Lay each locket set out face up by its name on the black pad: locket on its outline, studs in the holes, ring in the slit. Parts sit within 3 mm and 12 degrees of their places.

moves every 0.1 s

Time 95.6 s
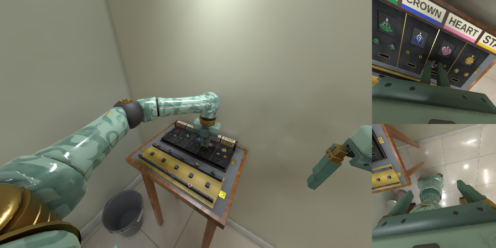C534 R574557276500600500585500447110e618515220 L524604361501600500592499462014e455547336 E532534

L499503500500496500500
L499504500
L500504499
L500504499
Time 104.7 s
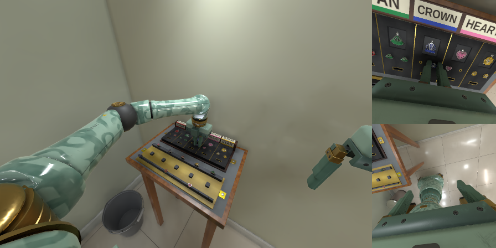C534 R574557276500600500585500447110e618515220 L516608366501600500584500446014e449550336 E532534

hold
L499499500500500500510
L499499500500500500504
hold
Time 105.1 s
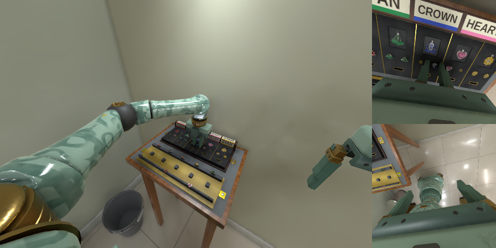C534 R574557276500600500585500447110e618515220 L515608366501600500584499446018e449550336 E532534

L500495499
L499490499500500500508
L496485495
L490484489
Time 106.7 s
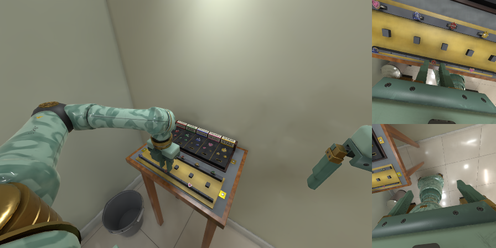C534 R574557276500600500585500447110e618515220 L481604328501600500584500446026e409545326 E532534

hold
hold
hold
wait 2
L500503499
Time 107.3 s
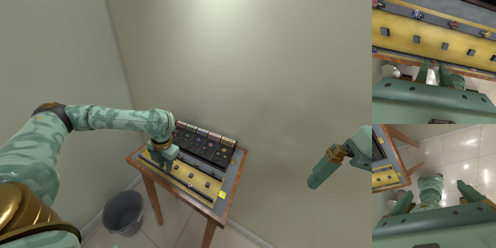C534 R574557276500600500585500447110e618515220 L481605328500600500584500446026e408546325 E532534

L500507499
L500508500
L500506500
L500503499
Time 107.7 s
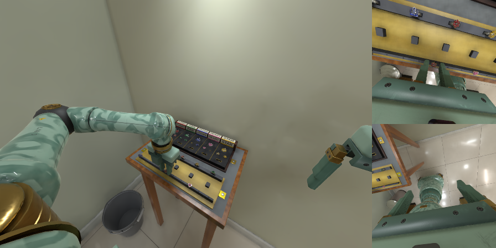C534 R574557276500600500585500447110e618515220 L481608328500600500584500446026e408547326 E532534

L499502499
hold
L500500500
hold
L500500500500500500482
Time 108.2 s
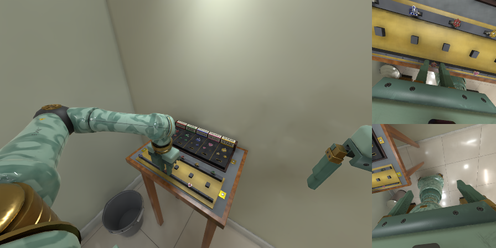C534 R574557276500600500585500447110e618515220 L481608328500600500584500446026e408547326 E532534

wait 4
L500500500500500500492
hold
hold
L500494500
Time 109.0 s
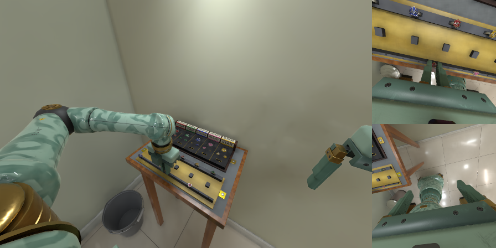C534 R574557276500600500585500447110e618515220 L481608328500600500584500446012e408547326 E532534

L500487501
L500482506
L499481514
L498487527
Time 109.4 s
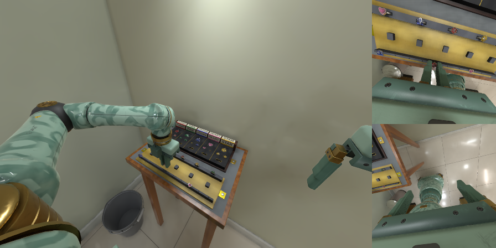C534 R574557276500600500585500447110e618515220 L481601333501600500584499446012e408545326 E532534

L498493539
L499498548
L498500553
L498500555
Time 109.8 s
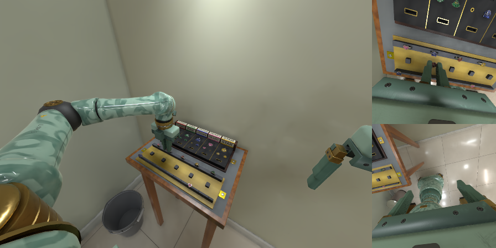C534 R574557276500600500585500447110e618515220 L480600353501600499584499446012e411545327 E532534

L498500556
L498500555
L498500554
L498500550
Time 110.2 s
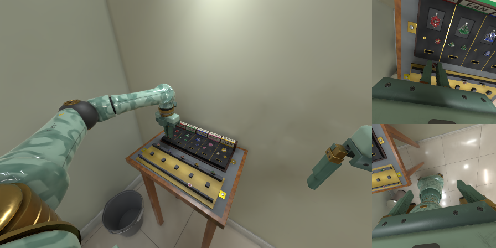C534 R574557276500600500585500447110e618515220 L479600376501600499584499446012e420546331 E532534

L498500543
L499502533
L499504522
L499504512
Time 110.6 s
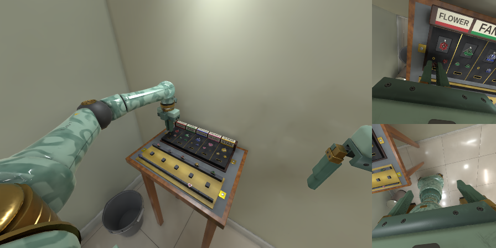C534 R574557276500600500585500447110e618515220 L479601389501600499584499446012e430547334 E532534

L500503504
hold
hold
L500500500
hold
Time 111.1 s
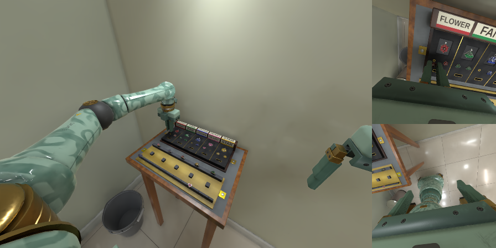C534 R574557276500600500585500447110e618515220 L479602389501600500584499446012e431548334 E532534

hold
hold
L499504499
L499508499
L500508500
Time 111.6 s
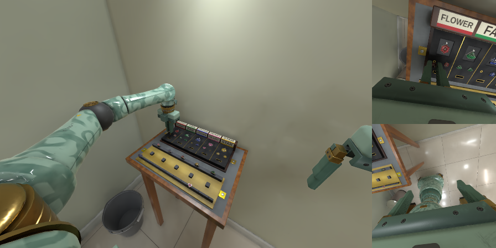C534 R574557276500600500585500447110e618515220 L479604389501600500584499446012e431548334 E532534

L500506500
L500504499
L499504499
L500505500
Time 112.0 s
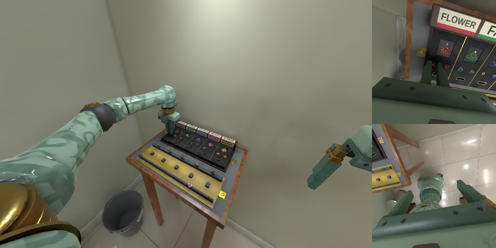C534 R574557276500600500585500447110e618515220 L479606389501600500584499446012e431550334 E532534

L500505500
L500503499
L499501499
hold
L500500500
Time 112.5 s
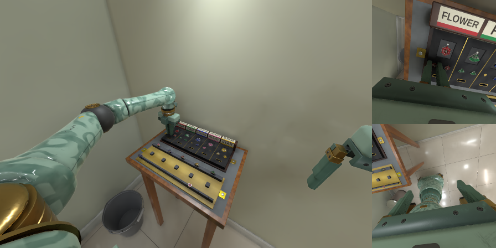C534 R574557276500600500585500447110e618515220 L479608389501600500584499446012e431550334 E532534

hold
hold
L500500499500500500510
L499500499500500500504
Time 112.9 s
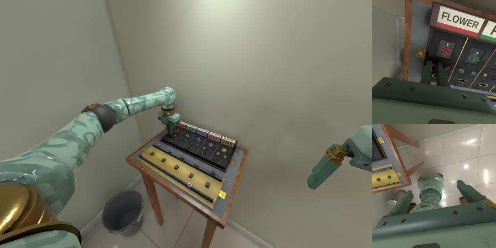C534 R574558276500600500585500447110e618515220 L479608389501600500584499446014e431550334 E532534

L499499500
L500495500
L500491499500500499510
L496486494
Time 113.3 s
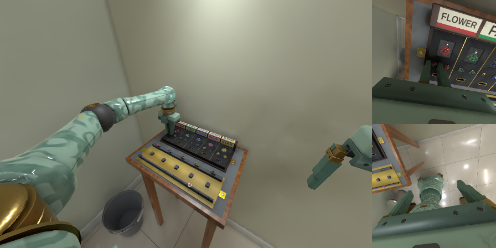C534 R574558276500600500585500447110e618515220 L479606389501600500584499446024e430550334 E532534

L491483488500500500500
L485487479
L480494471
L475498465
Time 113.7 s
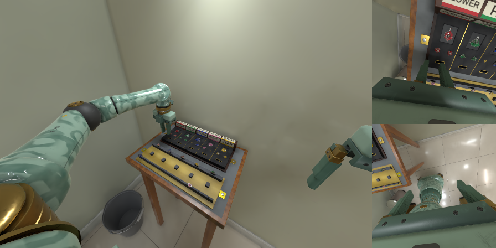C534 R574558276500600500585500447110e618515220 L473601381501600501584499446026e420547331 E532534

L471499460
L470499458
L471500458
L471500458
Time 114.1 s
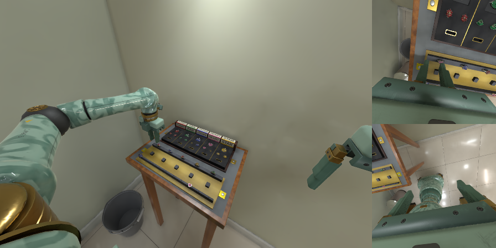C534 R574557276500600500585500447110e618515220 L461601365501600501584500446026e402546321 E532534

L471501459
L475502465
L481505473
L488508484
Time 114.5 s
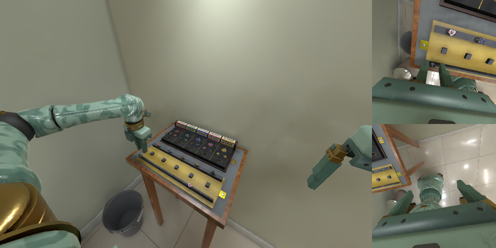C534 R574557276500600500585500447110e618515220 L451602350501600501584500446026e390545310 E532534

L495508493
hold
L500501499
hold
hold
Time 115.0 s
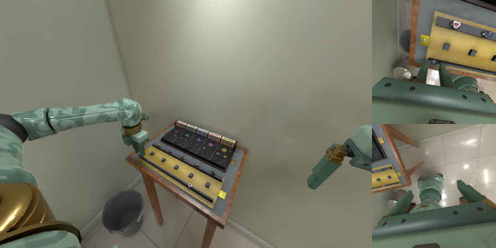C534 R574557276500600500585500447110e618515220 L450605349501600500584499446026e388545309 E532534

hold
L500503500
L500506500
L499508499
L500506499
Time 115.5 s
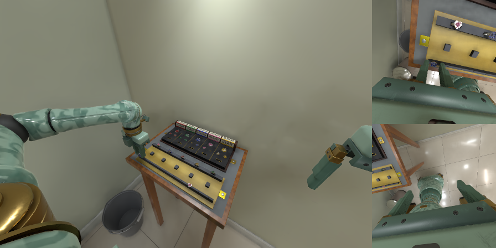C534 R574557276500600500585500447110e618515220 L450607349501600500584499446026e389545309 E532534

L500504499
L500502500
hold
L500500500500500500483
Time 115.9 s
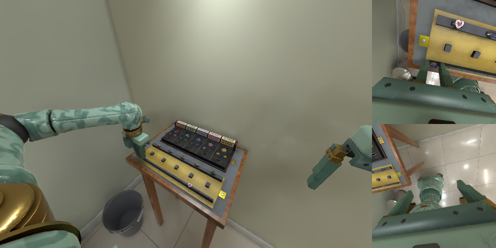C534 R574557276500600500585500447110e618515220 L450608349501600500584499446026e389545309 E532534

hold
hold
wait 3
L500494499
L501487500
